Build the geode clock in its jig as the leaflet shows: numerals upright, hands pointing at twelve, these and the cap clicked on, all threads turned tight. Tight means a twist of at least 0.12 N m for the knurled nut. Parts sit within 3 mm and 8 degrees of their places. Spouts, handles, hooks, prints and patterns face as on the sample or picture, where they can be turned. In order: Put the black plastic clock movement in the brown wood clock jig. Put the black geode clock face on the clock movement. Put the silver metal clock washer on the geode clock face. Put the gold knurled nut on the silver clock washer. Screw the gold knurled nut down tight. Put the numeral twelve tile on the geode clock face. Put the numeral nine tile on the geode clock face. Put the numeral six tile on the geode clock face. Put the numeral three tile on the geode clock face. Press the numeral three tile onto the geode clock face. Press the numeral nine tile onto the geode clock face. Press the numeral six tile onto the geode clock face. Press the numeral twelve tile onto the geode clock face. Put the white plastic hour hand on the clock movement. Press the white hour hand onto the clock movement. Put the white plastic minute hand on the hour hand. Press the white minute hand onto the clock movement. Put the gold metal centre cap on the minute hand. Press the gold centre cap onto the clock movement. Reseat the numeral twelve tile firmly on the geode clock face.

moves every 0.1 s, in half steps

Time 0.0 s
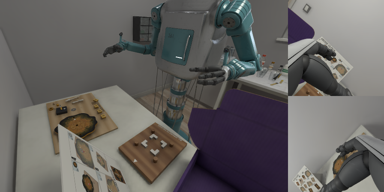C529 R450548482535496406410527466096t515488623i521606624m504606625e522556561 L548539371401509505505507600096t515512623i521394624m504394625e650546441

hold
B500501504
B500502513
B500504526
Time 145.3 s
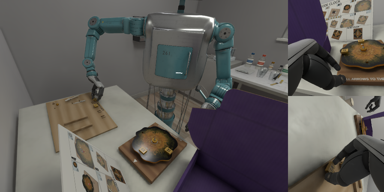C529 R426613439478589460588501453012t515529625i515567626m507544574e418514512 L551599365445584497529522593005t515468624i516439625m506456575e627582446

Rt500502499i500497499
Rt500505498i501494498m500500497
Ri501495498
Rt501508498i501494499m500500497
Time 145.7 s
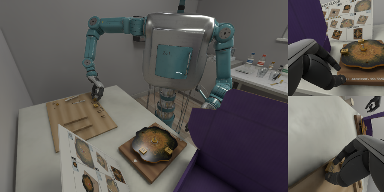C529 R426613439478589460588501453011t515529624i515566625m507544572e418514512 L551599365445584497529522593005t515468624i516439625m506456575e627582446

Rm500500497
hold
Ri501493499m500500497
hold
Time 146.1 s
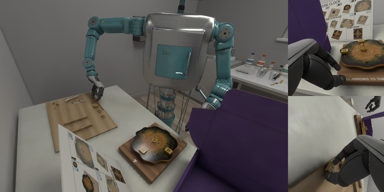C529 R426613439478589460588501453011t515529624i515566626m507544569e418514512 L551599365445584497529522593005t515468624i516439625m506456575e627582446

R500496500m500500497
R500488500
R502478499
R503464498
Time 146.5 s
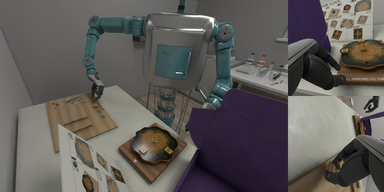C529 R426609438478589460588501453011t515529624i515566626m507544566e418513513 L551599365445584497529522593005t515468624i516439625m506456575e627582446

R512452492
R524448482500502500500
R538448471500504500500
R555454460500504500500
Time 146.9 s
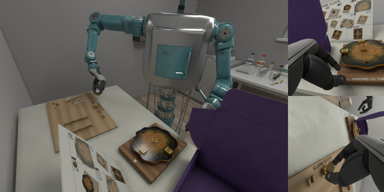C529 R432598434477589461587501452011t515529624i515566626m507544566e419507516 L551599365445584497529522593005t515468624i516439625m506456575e627582446

R562464455500504500500
R553480461499504498500
R540492469499504498500
R536498474
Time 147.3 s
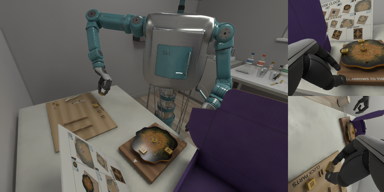C529 R442595427476589461586501449011t515529624i515566626m507544566e417504508 L551599365445584497529522593005t515468624i516439625m506456575e626582446

R537498476499502498500
R536498474
R543498467500504500500
R557500459500506500500
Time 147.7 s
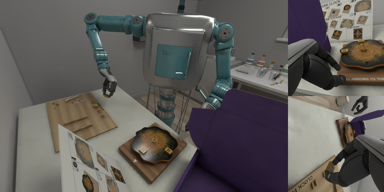C529 R452594420476589461585500448011t515529624i515566626m507544566e415509504 L551599365445584497529522593005t515468624i516439625m506456575e627582446

R569500448500506500500
R581500441500506500500
R590498432500508500500
R596498428500508500500
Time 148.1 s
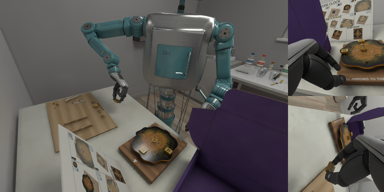C529 R469594407474589463583500444011t515529624i515566626m507544566e414522488 L551599365446584497529522593005t515468624i516439625m506456575e627582446

R596498428500508500500
R597500430500508500500
R597500430500508500500
R597500430498506501500
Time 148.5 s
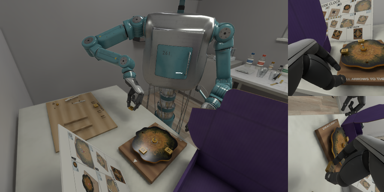C529 R490594392472589464579501439011t515529624i515566626m507544566e422539465 L551599365446584497529522593005t515468624i516439625m506456575e626582446

R597500430498506501500
R597500430500506500500
R597498430499506498500
R594500435499506498500
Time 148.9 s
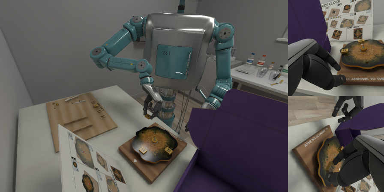C529 R511594377470589466576500435011t515529624i515566626m507544566e440549444 L551599365446584497529522593005t515468624i516439625m506456575e626582446

R587506439500506500500e587516432
R572514449498504501500e575512447
R556522461498504501500e562512467
R538530473
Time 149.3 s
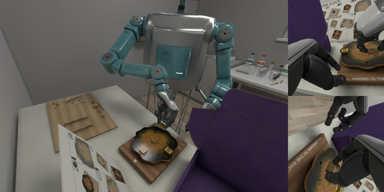C529 R525598366468589467574501432011t515529624i515566626m507544566e456552432 L551599365445584497529522593005t515468624i516439625m506456575e626582446

R524530485
R510528493499500498500
R503520498
hold
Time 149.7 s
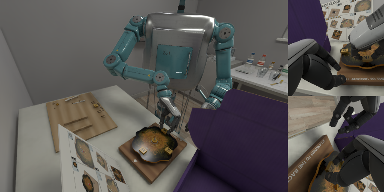C529 R527603365469589467573500432011t515529624i515566626m507544566e461554432 L551599365445584497529522593005t515468624i516439625m506456575e627582446

hold
R498500501
hold
hold
hold
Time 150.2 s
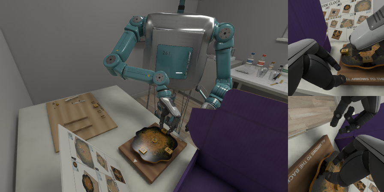C529 R527603365469589467573500432011t515529624i515566626m507544566e460555432 L551599365445584497529522593005t515468624i516439625m506456575e627582446

R499500498502500499500
R499500498502502496500
R499502498
R500506500
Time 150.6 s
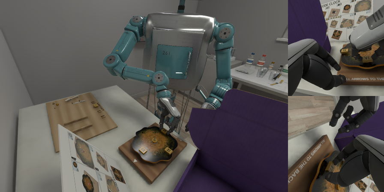C529 R527603365470590468573500431011t515529624i515566626m507544566e460555432 L551599365445584497529522593005t515468624i516439625m506456575e627582446

R500506500
R500506500
R500506500
hold
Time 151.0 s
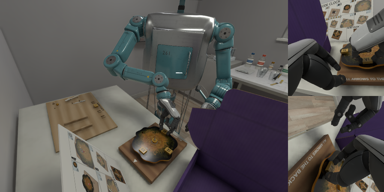C529 R527605365470590468573500432011t515529624i515566626m507544566e461555433 L551599365445584497529522593005t515468624i516439625m506456575e627582446

R500502500
hold
hold
Rt500503500i500496499
Rt501500500i500499500
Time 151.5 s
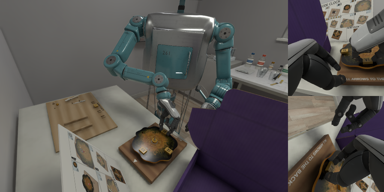C529 R527605365470590468573500432011t515529625i515566626m507544566e461555433 L551599365445584497529522593005t515468624i516439625m506456575e627582446

Rt500499500i500501500
Rt500499500i500502500
Rt500498500i500503500
Rt500497500i500503500
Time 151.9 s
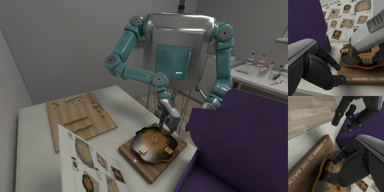C529 R527605365470590468573500432015t515527625i515569626m507544566e461555433 L551599365445584497529522593005t515468624i516439625m506456575e627582446

Rt500494500i500505500m500500502
Rm500499505
Rm500500506
Ri500500499m499500505
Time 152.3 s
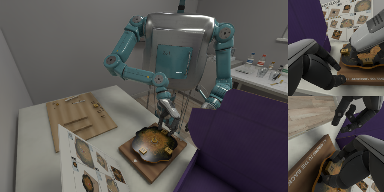C529 R527605365470590468573500432022t515522625i515573626m507543572e461555433 L551599365445584497529522593005t515468624i516439625m506456575e627582446

hold
Rm500500502
Rm500500501
hold
R500496500
R500486500
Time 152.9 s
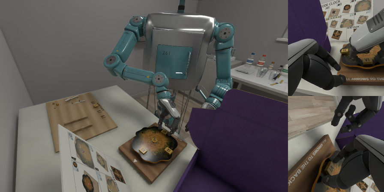C529 R527604365470590468573500432021t515521625i515573625m506544574e461555433 L551599365445584497529522593005t515468624i516439625m506456575e627582446

R498474501
R493464504
R480460513
R464464521500502500500
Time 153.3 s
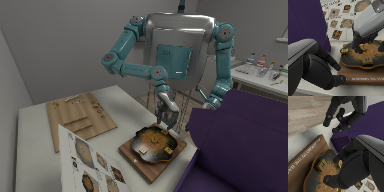C529 R524596367470590468573499432021t515521625i515573625m506544574e457553432 L551599365445584497529522593005t515468624i516439625m506456575e627582446

R442474533500504500500
R422488546500504500500e427486542
R407498555500504500500e415484560
R397500562500506500500e413480575
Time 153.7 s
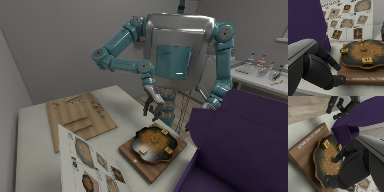C529 R507594377469590468571499429022t515521625i515573625m506544574e442550441 L551599365445584497529522593005t515468624i516439625m506456575e627582446

R392500565501506502500e416472588
R389500565501506502500e421464594
R391500563501506502500e427454600
R391502563500506500500e436446603
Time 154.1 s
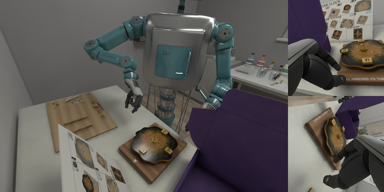C529 R483594391467589469568500426022t515521625i515573625m506544574e425542462 L551599365445584497529522593005t515468624i516439625m506456575e627582446

R389502565500506500500e446436609
R389500565501508502500e457428606
R389500565501508502500e468420604
R390502566501506502500e481416596
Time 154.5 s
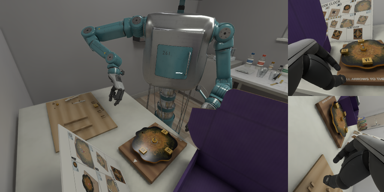C529 R459594405465589471564500423022t515521625i515573625m506544574e415527485 L551599365445584497529522593005t515468624i516439625m506456575e627582446

R394502564500506500500
R396500560500506500500
R408508553501506502500
R426520543
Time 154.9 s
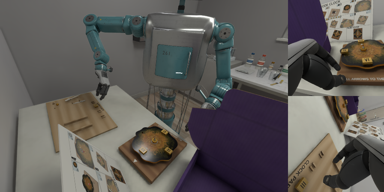C529 R439595417464589472561500421022t515521625i515573625m506544574e415511501 L551599365445584497529522593005t515468624i516439625m506456575e627582446

R447530532
R465534520500502500500
R480532510
R493524504
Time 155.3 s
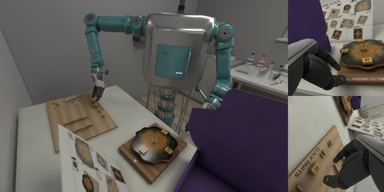C529 R432602421464589473560500420022t515521625i515573625m506544574e415510503 L551599365445584497529522593005t515468624i516439625m506456575e627582446

R500514500
R500506500
R500502500
hold
hold
